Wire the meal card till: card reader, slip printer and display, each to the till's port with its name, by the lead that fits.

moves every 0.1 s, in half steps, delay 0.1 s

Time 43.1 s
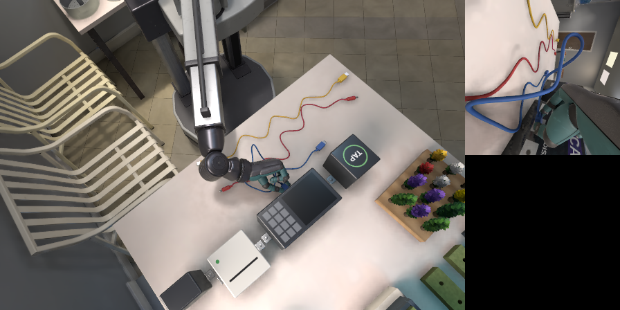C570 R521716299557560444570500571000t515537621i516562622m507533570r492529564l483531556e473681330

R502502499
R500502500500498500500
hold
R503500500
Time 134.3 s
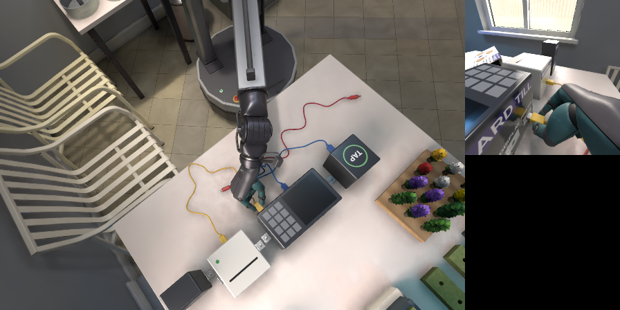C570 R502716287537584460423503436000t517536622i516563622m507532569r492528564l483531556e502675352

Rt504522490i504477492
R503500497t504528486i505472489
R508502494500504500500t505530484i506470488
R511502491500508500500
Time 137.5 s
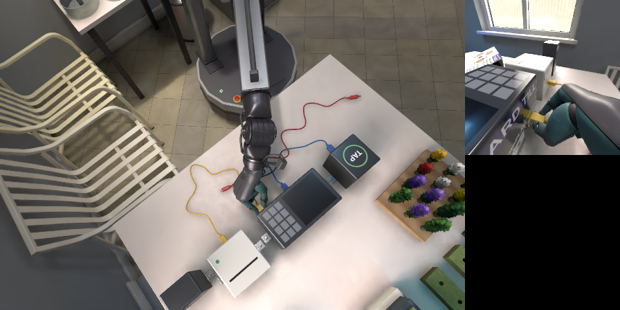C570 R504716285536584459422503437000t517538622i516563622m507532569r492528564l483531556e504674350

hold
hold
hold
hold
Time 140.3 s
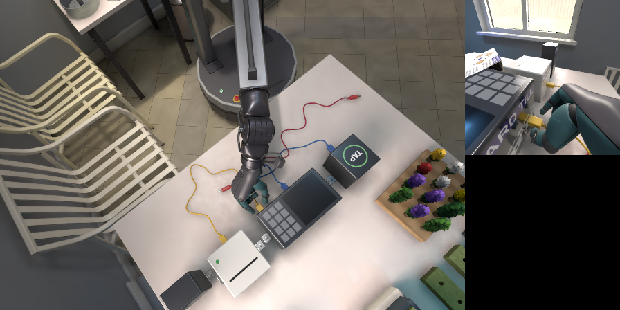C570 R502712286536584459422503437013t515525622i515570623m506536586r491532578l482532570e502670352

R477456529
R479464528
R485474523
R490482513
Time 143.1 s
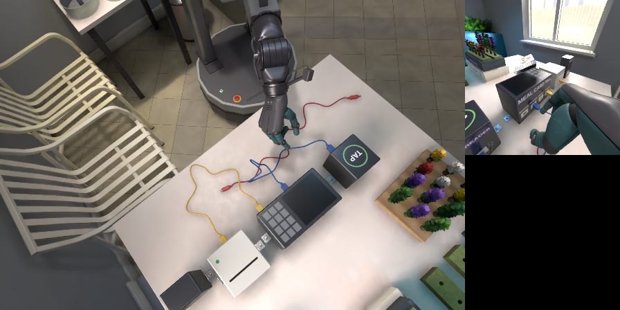C570 R530693331548584474451501413016t515523622i515572623m506536587r491532578l482532570e514656395

R569534570500470500500
R569534570500470500500
R571532569500470500500
R569532570500470500500
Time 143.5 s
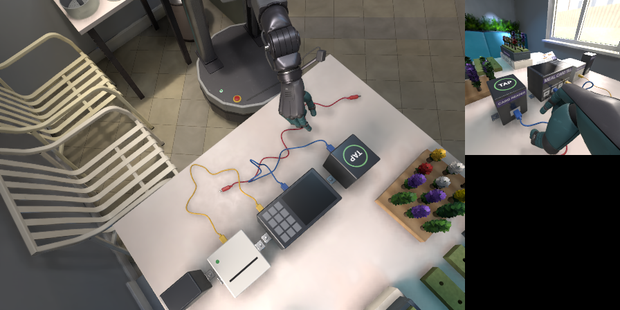C570 R546700347552584485472501404016t515523622i515572623m506536587r491532578l482532570e520662407

R569532570502470499500
R569532570502470499500
R569532570500470500500
R565530565500472500500
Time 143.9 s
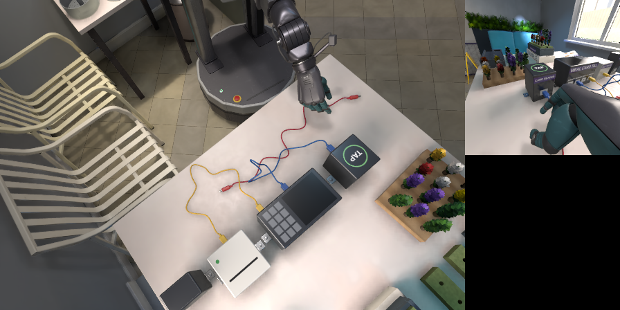C570 R561706364554584497494500400016t515523622i515572623m506536587r491532578l482532570e526668418

R558526556500474500500
R546522545502480499500
R535516534502484499500
R518510516
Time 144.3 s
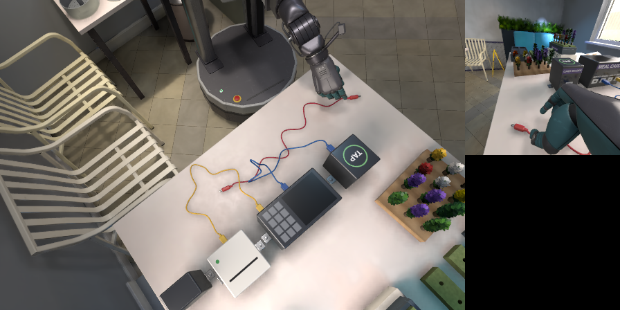C570 R573711376554584506511500401016t515523622i515572623m506536587r491532578l482532570e531671424

hold
hold
hold
hold
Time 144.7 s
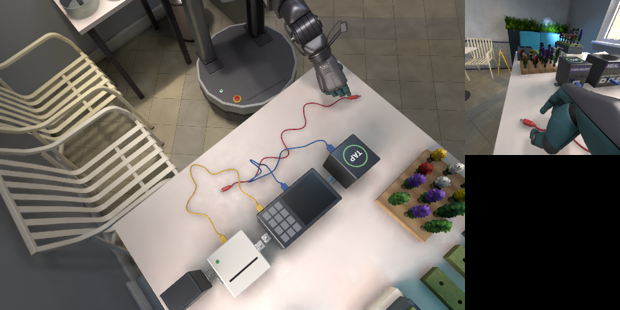C570 R575712378554584507513500401016t515523622i515572623m506536587r491532578l482532570e531672424

hold
hold
hold
hold
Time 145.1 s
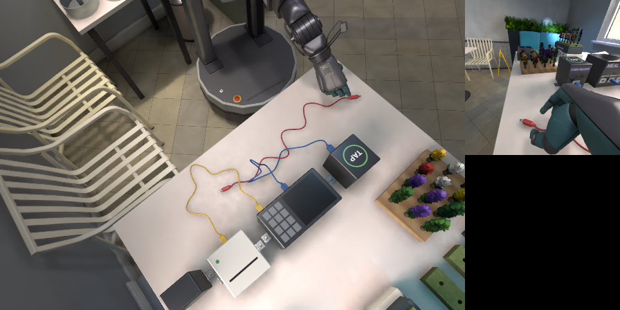C570 R575712378554584508513500401016t515523622i515572623m506536587r491532578l482532570e531672424

R509510495t500502500i500501500
R522520492t500506500i500498500
R531528491500502500500i500497500
R532532489
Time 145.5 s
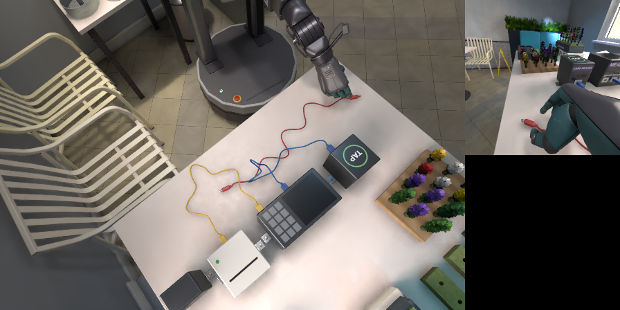C570 R578715377554584508513500401013t515526622i515571623m506536587r491532578l482532570e535675422

R522534492500502500500i500497500
R510532497i500497500
R502526499t500504499
R499522498t501510497i501492499m500499497r500499497l501499498
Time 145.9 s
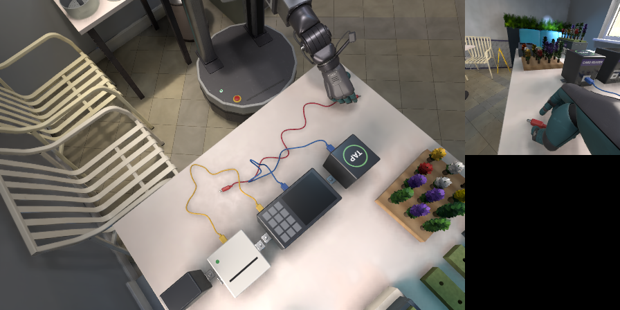C570 R582723376554584507512500401008t515529622i515568623m506536587r491532578l482532570e538681422

R499512498t499500500i500499500m500500501r500499500l501500501
Rt499496501m500500501
Rt497493501i499503500r500500501
Rt497492502i499503501
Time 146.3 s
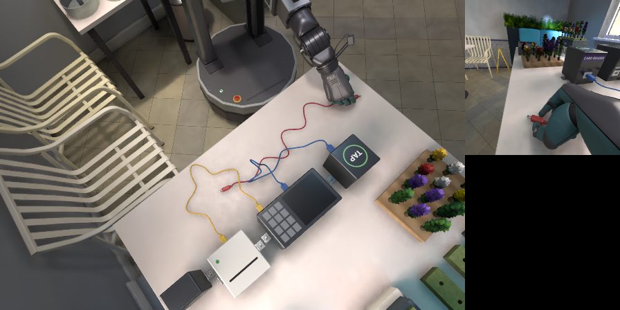C570 R582724376554584507512500401002t517534621i516565623m506536587r491531578l482532570e538682422

Rt496492502
Ri499503500
Rt496492502
Ri500499500
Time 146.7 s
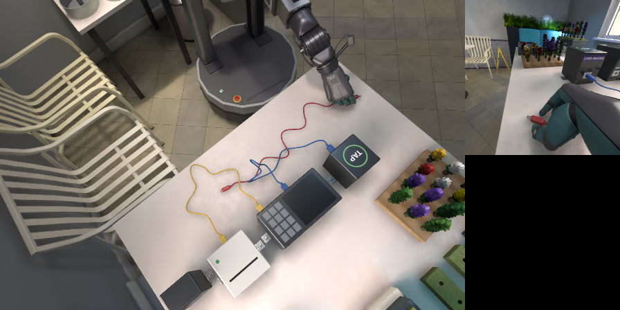C570 R582724376554584507512500401006t517531621i515568623m506536587r491531579l482532570e538682422

Rt496495502
Rt498502501i501495500
Rt498503500i501494499
Rt498504500
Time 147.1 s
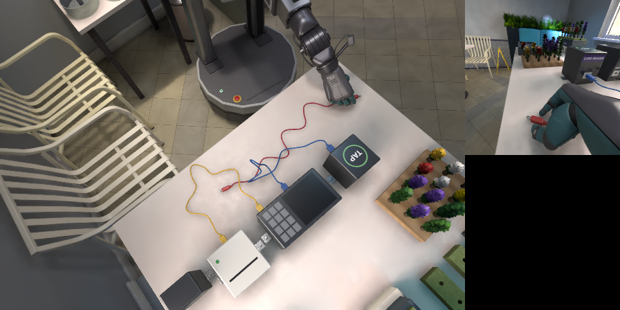C570 R582724376554584507512500401004t517532622i515565623m506536587r491531579l482532570e538681422

Rt498504500i500496499
Rt498504500i500502500
Rt498504500
Rt498504500i500504501
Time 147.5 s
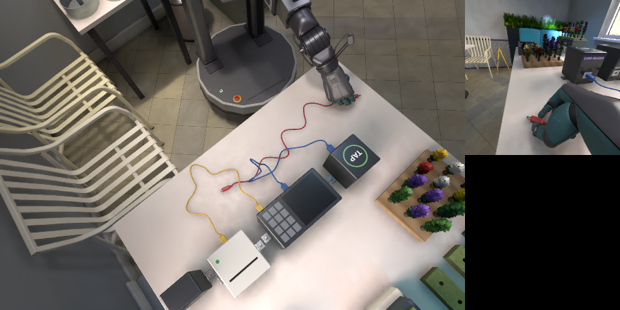C570 R582724376554584507512500401000t517535622i516562622m506536587r491531579l482532570e538681422

Rt497505500i499503501
Rt497505500
Rt497505500i500498500
Rt497505499i500496499
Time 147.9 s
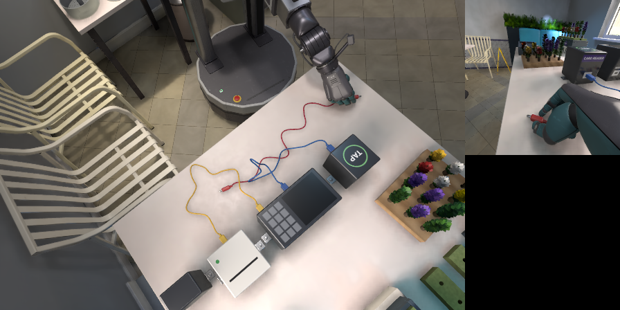C570 R582724376554584507512500401000t518538623i515565623m506536587r491531579l482532570e538681422

Rt497505499i501495499
Rt497504498i500498500
Rt498511495i501492498m500499497r500499497l501500498
Rt499517492i502485496m500498496r500499496l501499496
